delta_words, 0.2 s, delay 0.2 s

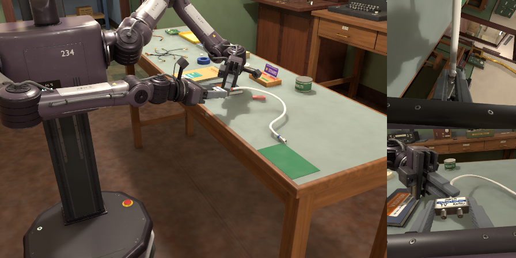R 64 431 1062, 85 23 47, 48 0 -88, 54. L 98 436 1082, -24 25 -94, 16 -94 -29, 10. Camera 1312, -1 47 88, 100 2 0

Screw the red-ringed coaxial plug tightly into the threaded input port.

R down 1 away 1 tipaway 0 close 10 L right 1 tipaway 1 open 13
